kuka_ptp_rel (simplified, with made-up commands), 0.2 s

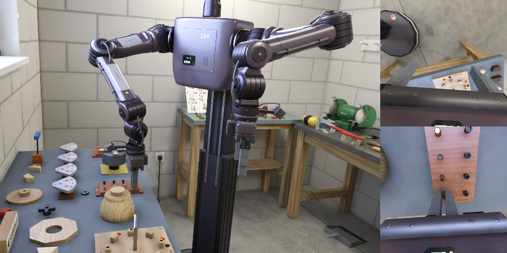R joints 79 15 -126 91 -51 -11 20, 389 -64 34, 0 0 -100, -58 -82 0, 7. L joints 120 68 -133 105 -73 6 66, 439 381 252, 0 0 -100, 84 54 0, 110. Torso joints 914. Base. Camera 1192 745 552, -79 -56 -25, -59 80 7

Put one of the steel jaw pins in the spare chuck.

R: PTP_REL {A1 0.92, A2 0.54, A3 0.57, A4 1.31, A5 -0.92, A6 0.11, A7 0.55}
R: GRIP(0.1)
